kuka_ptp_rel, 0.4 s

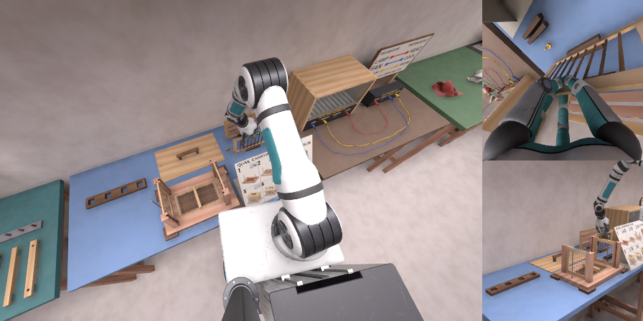R joints -9 56 94 -49 38 39, 638 -27 158, 12 -45 -88, 98 21 3, 15, tips 0 -8 148, 10 -3 150, 10 16 147, -10 16 147, -10 -3 151. Torso joints 893. Base. Camera 7 174 1004, 49 -10 -87, -19 -98 0

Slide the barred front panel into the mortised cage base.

PTP_REL {A1 -0.07, A2 -0.61, A3 0.30, A4 0.32, A5 0.23, A6 -0.33}
GRIP(0.0)
SET_thumb({thumb_x 0.0, thumb_y -1.0, thumb_z -0.2})
SET_little({little_x -2.0, little_y 1.1, little_z 0.4})
